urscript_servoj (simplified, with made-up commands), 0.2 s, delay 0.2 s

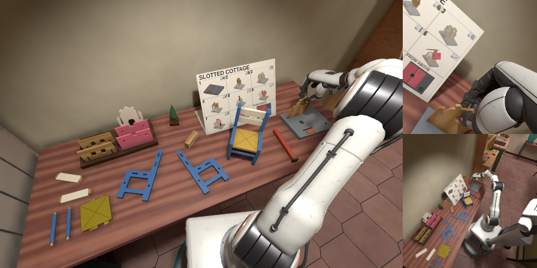R joints 49 37 76 36 61 -108, 650 -431 154, 18 -1 -98, 96 24 17, 1, tips 21 54 176, 33 76 178, 8 77 178, -15 61 80, -31 60 72. Torso joints 485. Base. Camera 17 146 726, 63 -6 -78, -10 -99 0
servoj([0.8504, 0.6467, 1.3257, 0.6294, 1.0692, -1.8892])
rq_move(253)
set_thumb([0.021, 0.054, 0.176])
set_index([0.033, 0.076, 0.178])
set_middle([0.008, 0.077, 0.178])
set_ring([-0.015, 0.061, 0.080])
set_little([-0.031, 0.060, 0.072])
set_torso([0.485])
set_base([0.000, 0.000, 0.0000])

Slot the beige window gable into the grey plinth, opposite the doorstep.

servoj([0.8426, 0.7074, 1.2231, 0.5479, 1.1237, -1.8134])
rq_move(255)
set_thumb([0.022, 0.069, 0.172])
set_index([0.032, 0.069, 0.175])
set_middle([0.008, 0.070, 0.175])
set_ring([-0.014, 0.061, 0.079])
